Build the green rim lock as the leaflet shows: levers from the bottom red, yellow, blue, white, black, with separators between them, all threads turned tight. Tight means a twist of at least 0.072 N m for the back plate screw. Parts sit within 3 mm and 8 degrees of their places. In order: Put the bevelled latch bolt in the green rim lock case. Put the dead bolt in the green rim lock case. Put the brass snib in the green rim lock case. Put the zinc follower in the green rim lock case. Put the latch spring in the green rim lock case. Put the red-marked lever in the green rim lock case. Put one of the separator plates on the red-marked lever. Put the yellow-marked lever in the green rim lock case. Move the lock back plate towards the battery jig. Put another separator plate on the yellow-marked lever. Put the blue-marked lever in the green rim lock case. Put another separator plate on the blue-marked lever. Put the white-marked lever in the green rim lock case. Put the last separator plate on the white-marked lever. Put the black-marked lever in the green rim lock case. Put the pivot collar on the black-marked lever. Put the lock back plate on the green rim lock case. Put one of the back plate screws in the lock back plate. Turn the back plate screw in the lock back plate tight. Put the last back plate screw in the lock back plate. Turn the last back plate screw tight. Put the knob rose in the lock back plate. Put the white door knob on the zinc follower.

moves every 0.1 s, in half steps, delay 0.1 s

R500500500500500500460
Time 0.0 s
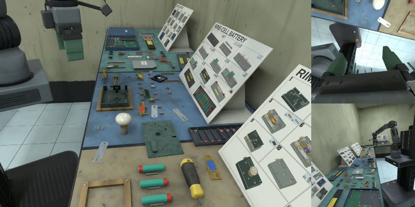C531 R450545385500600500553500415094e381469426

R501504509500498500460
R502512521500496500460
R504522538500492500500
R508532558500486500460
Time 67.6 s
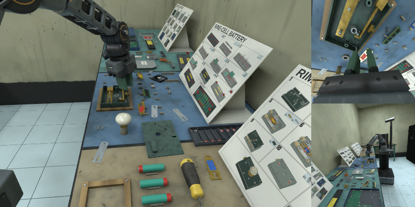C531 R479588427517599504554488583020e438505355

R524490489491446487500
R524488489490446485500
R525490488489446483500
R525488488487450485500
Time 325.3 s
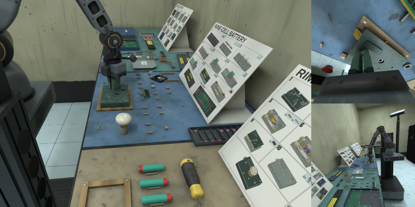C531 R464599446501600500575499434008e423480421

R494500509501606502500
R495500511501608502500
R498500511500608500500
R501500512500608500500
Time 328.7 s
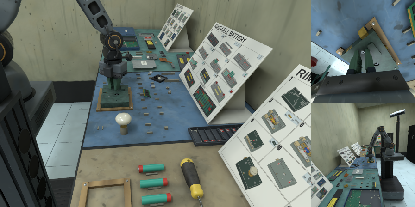C531 R465599445500600501597500476013e423480420

hold
R500500500
hold
hold
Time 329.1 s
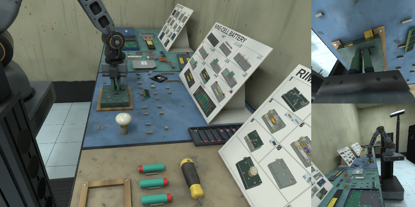C531 R466599445500600501600500504008e424480420

R500500500499508498500
R496500501499546498500
R491500501500586500500
R491500504501604502500
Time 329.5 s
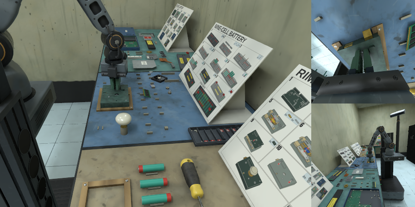C531 R465599445501600500599499488007e423480420

R489500505501608502500
R491500508500606500500
R494500509500606500500
R495500511500608500500
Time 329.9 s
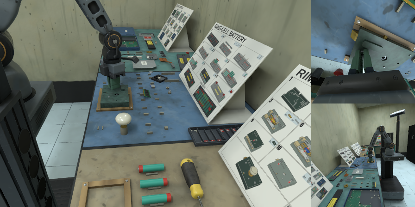C531 R463599446501600500560499420007e422480421

R498500511501608502500
R498500511503608501500
R501500512502608499500
R504500509500608500500
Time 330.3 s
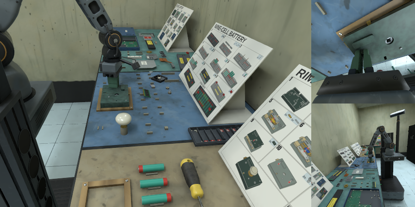C531 R463599449501600499481500402007e422480422

R506500508500610500500
R507500507500608500500
R507500507500600500500
R505500504500562500500
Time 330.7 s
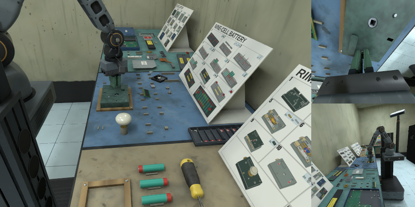C531 R464599450500600499415499448007e423481423

R501500502502520499500
hold
R498500501500500500500
hold
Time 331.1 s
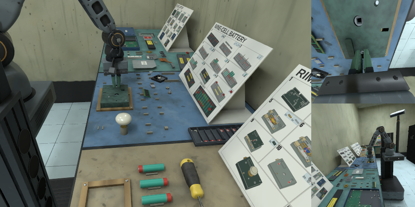C531 R465599451500600499404500474007e424481423

hold
R498500501500500500510
R498500501500500500505
hold
hold
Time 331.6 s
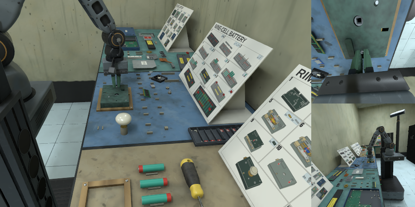C531 R465599451500600499403500474008e423481424

R500500500500492500500
R496500498500452500500
R489500495500412500500
R490500492500394500500
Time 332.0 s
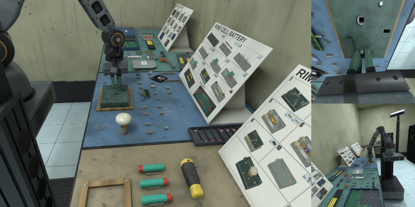C531 R464599451500600499409500459012e423481423

R493500493500394500500
R494500492501394502500
R498500489499390503500
R499500488500392500500
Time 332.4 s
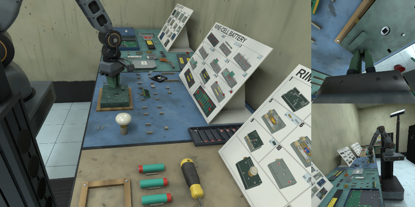C531 R462599449501600500467500406012e422480422

R502500489500392500500
R505500489500392500500
R506500491500390500500
R506500491500392500500
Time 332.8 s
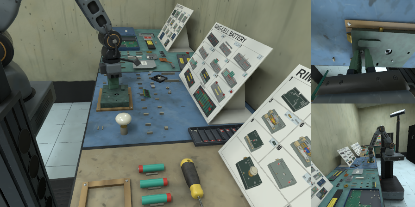C531 R463599447501600500548500412012e422480421

R508500494500394500500
R512500497500392500500
R513500498500400500500
R507500500500438500500
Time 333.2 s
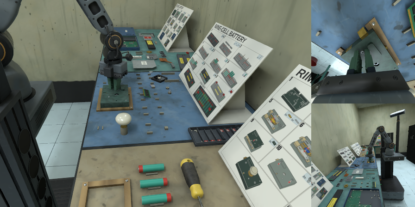C531 R465599445500600501597500476012e423480420

R502502499500478500488
hold
R500500500
hold
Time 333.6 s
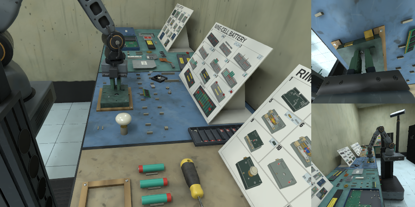C531 R466600445500600501600500505012e424480420

hold
hold
R500500500500508500500
R496500501500546500500
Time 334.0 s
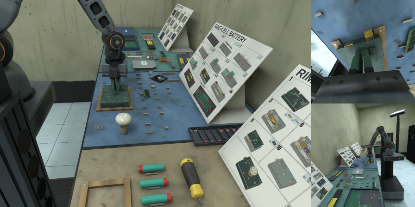C531 R466600445500600501600500504008e424480420

R491500501499586498500
R491500504499604498500
R490500507500610500500
R491500508501608502500
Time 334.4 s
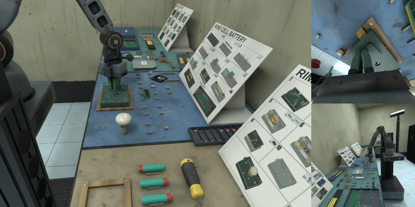C531 R464600445501600500587499451008e423480421

R492500510503608501500
R495500511502608499500
R498500511500608500500
R501500512500608500500
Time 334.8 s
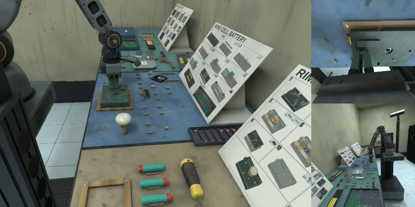C531 R463600447501600499522499402008e422480422

R502500511502608499500
R505500511502610499500
R507500510500608500500
R507500507500608500500
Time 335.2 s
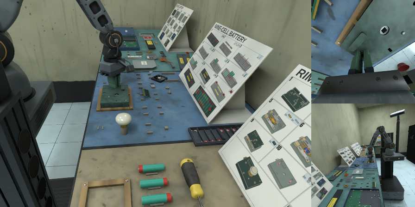C531 R463600450500600499443500418008e423481423

R509500506501600497500
R507500503499562498500
R501500502500520500500
hold
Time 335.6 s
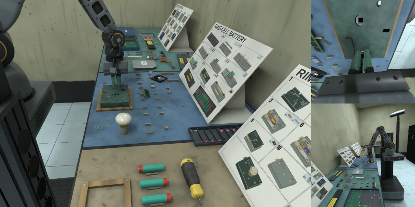C531 R465600451500600498404500472008e424482424

hold
R500500500500500500510
R500500500500500500504
hold
hold
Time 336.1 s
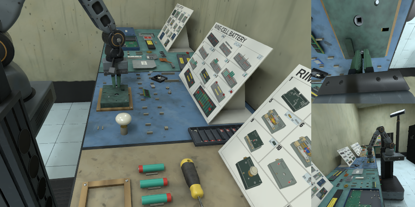C531 R465600451500600499404500474012e424481424

hold
hold
R500492500500500500508
R500476500
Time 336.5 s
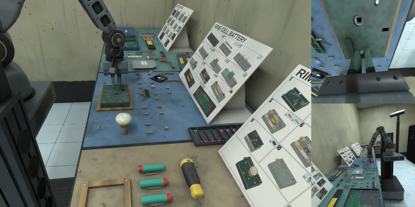C531 R465599451500600499404500473012e424481424

R500464500
R500464500
R500476500
R500490500
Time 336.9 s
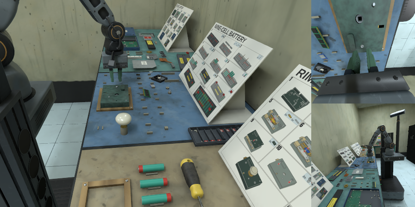C531 R465592451500600499404500473020e420479421

hold
hold
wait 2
R511500502500490500500
R524500500500476500500
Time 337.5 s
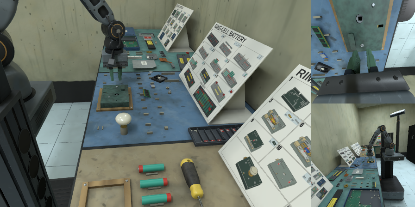C531 R465592451500600499404500473020e419478421

R536502500500460500500
R543502500501446502500
R544502501501440502500
R542502501500438500500
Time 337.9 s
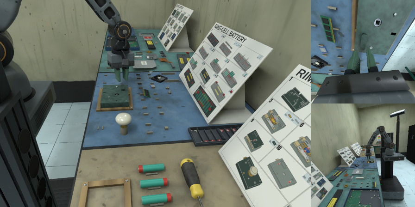C531 R472592451500600499415499447020e423480421

R537502501500436500500
R534502501500436500500
R533500499500438500500
R533500499500438500500
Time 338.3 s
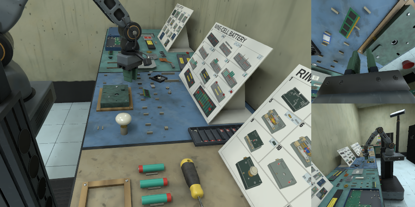C531 R481592451500600499450499413020e428484422

R532502500500438500500
R532502500500436500500
R532502500500436500500
R530502501500438500500
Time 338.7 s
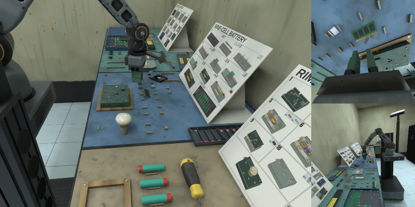C531 R488593451500600499496499400020e432487422

R529500500500438500500
R529500500500438500500
R530502501500438500500
R532502500501438502500
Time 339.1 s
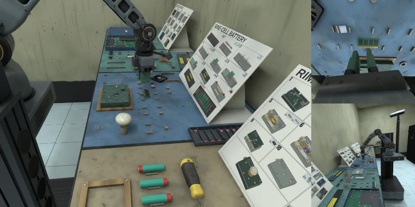C531 R495593451500600499543499410020e436490423

R532500500500438500500
R532502500500436500500
R532502500500436500500
R532502500500438500500
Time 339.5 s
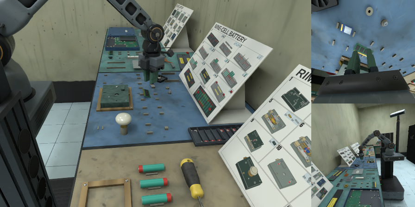C531 R502593452500600499580500441020e440494423

R533502499502438499500
R536502500502438499500
R537502501500436500500
R540502502500438500500
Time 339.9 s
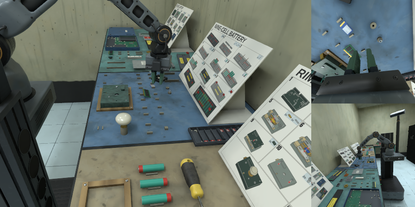C531 R509594451500600500599500485020e444498423

R542502501500440500500
R543504500500446500500
R534506501500460500500
R522506500500476500500
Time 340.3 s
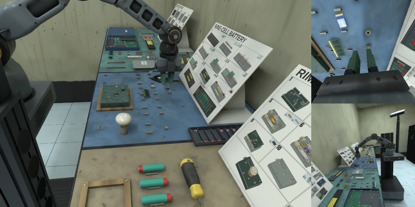C531 R519594452500600500595500530020e449506424

R510504500500488500500
hold
R500500500
hold
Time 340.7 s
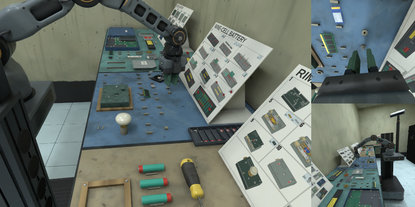C531 R522595452499600500591501542020e451509424

hold
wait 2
R500512500
R500524500502500499500
R500530500
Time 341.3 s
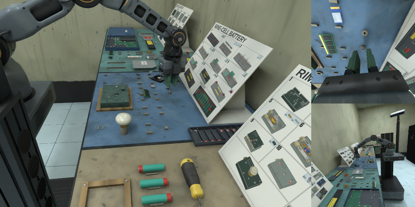C531 R522597452500600500591500542020e451509424

R500526500
R500522500
R500520500
R500512500
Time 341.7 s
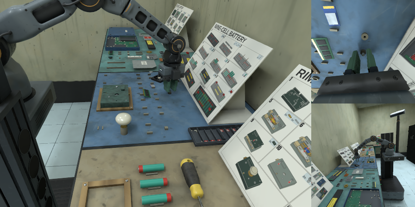C531 R522603452500600500591500542020e453512424

R500504500
hold
hold
R500500500500500500480
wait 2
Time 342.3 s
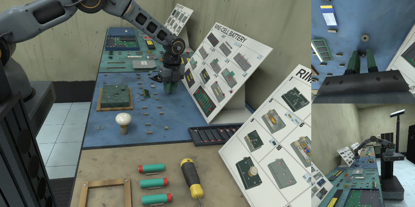C531 R522604452500600500591500542020e453513425

hold
hold
hold
hold
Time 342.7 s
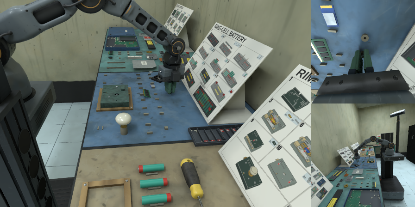C531 R522604452500600500591500542008e453513425

hold
R500486500
R497472499
R484460491500492500500
R468460481498482501500
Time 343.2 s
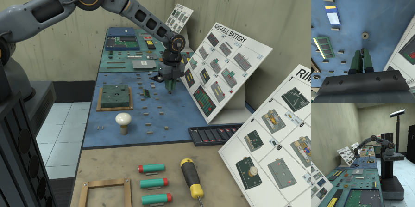C531 R521600451500600500591500542008e452511424

R445470465500470500500
R421482452500456500500
R412490446498448501500
R414498448498446501500
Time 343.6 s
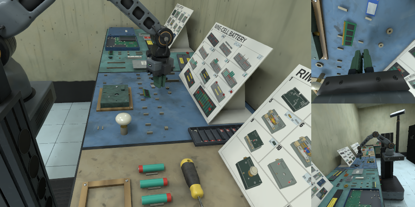C531 R507594443501600500576499565008e444497420

R416500448498444501500
R416500448498444501500
R414500448501446502500
R411500447501446502500
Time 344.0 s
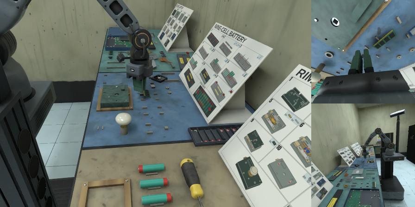C531 R489594431501600500542500591008e433485414

R421500452498458501500
R434504460498468501500
R458506473498480501500
R475506485500490500500
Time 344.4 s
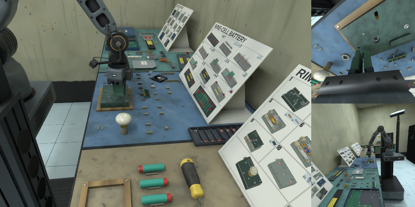C531 R472595421500600500513500599008e424478409

R488504493
hold
hold
hold
hold
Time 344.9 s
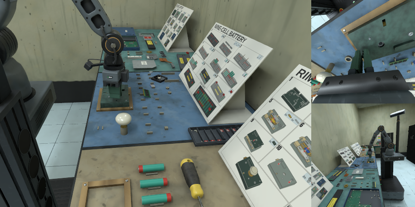C531 R470595420500600500511500599008e422477408

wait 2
R503500501500502500500
hold
R501502502500502500500
R500502500
R500504500
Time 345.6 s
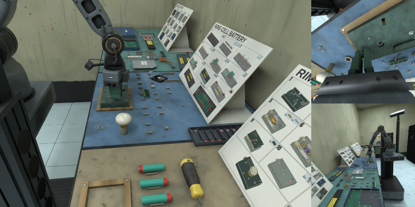C531 R471595420500600500512500599008e423477408

R500504500
R500504500
R500504500
R500506500
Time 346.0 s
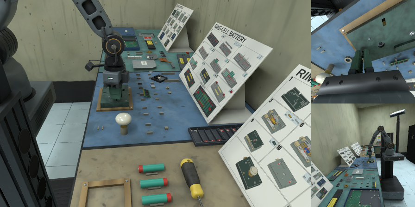C531 R471596420500600500512500599008e423477408

R500508500
hold
hold
hold
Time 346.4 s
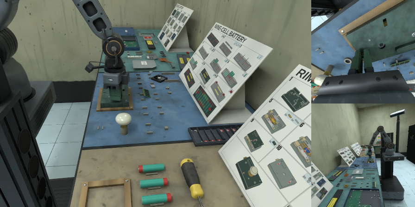C531 R471598420500600500512500599008e424478408

R500502500
R500504500
hold
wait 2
R500504500
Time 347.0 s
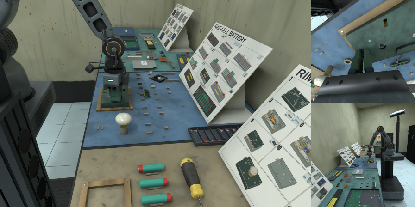C531 R470598420500600500512500599008e425478408

R500508500
R500506500
hold
hold
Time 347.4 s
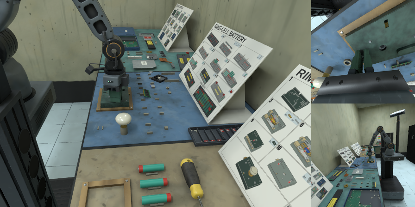C531 R470599420500600500512500599008e426479409

R500502500
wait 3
R500500500500508500500
R500500500500544500500
R500500500500584500500
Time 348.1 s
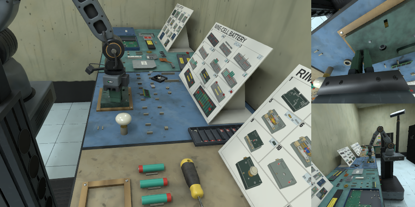C531 R470599420500600500515500599008e426479409

R500500500500602500500
R500500500500604500500
R500500500500604500500
R500500500500604500500
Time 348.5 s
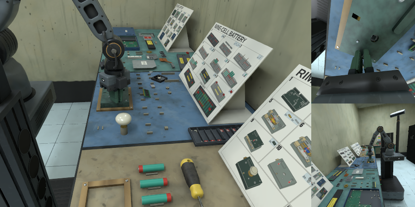C531 R470599420500600500576500565008e426479409

R500500500500604500500
R500500500498604501500
R500500500498604501500
R500500500500606500500
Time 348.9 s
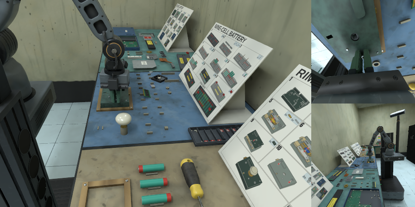C531 R470599420500600499600500491008e426479409

R500500500500604500500
R500500500500604500500
R500500500500604500500
R500500500500606500500
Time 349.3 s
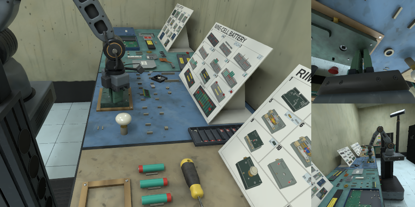C531 R471599420499600499563500422008e426479409

R500500500500604500500
R500500500500606500500
R500500500500606500500
R500500500500604500500
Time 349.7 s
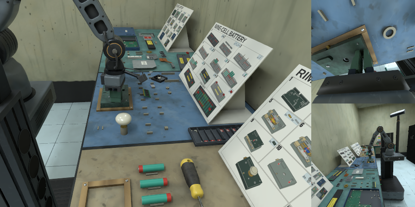C531 R471600420499600500486500401008e426479409

R500500500500604500500
R500500500499604498500
R500500500499604498500
R500500500500606500500
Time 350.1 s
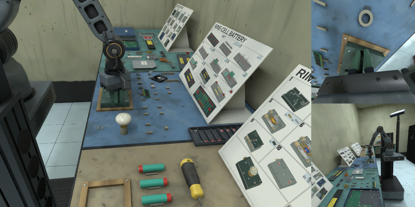C531 R471600420500600500419500441008e426479409

R500500500500606500500
R501498502500604500500
R501498502500602500500
R501498502499606498500
